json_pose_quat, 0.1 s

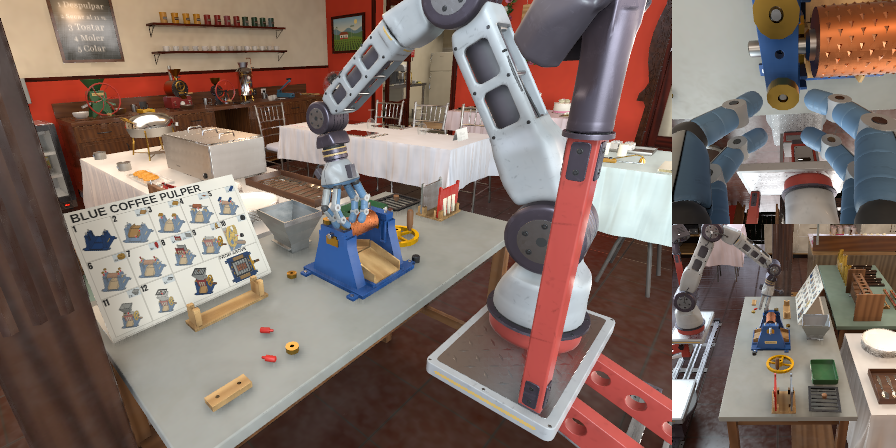R 734 52 190, -26 1 -96, -4 -100 0, 34, tips 18 -25 147, 18 25 147, -18 23 146, -18 -23 146. Base. Camera 107 699 550, 67 -64 -38, -70 -71 -3
{"arm": {"position": [0.734, 0.052, 0.190], "rotation": [0.005, -0.991, 0.019, 0.133], "gripper": 0.034, "thumb": [0.018, -0.025, 0.147], "index": [0.018, 0.025, 0.147], "middle": [-0.018, 0.023, 0.146], "ring": [-0.018, -0.023, 0.146]}, "base": [0.000, 0.000, 0.000]}

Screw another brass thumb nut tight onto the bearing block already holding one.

{"arm": {"position": [0.736, 0.045, 0.190], "rotation": [-0.032, -0.958, -0.255, 0.129], "gripper": 0.032, "thumb": [0.018, -0.024, 0.146], "index": [0.018, 0.024, 0.147], "middle": [-0.018, 0.024, 0.146], "ring": [-0.018, -0.024, 0.146]}}
